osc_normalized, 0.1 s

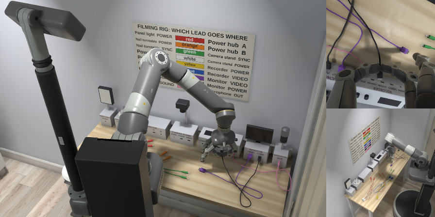R 459 -334 93, 3 1 -100, -5 100 1, 0, tips 0 -12 158, 30 95 176, 0 8 161, -30 95 176. Base. Camera -809 -318 1312, 79 17 -59, 16 -99 -6

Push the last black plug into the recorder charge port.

[0.064, -0.017, -0.070, 0.003, 0.005, -0.092, 0.99, 0.000, 0.000, 0.000, 0.000, 0.000, 0.000, 0.000, 0.000, 0.000, 0.000, 0.000, 0.000, 0.000, 0.000, 0.000]
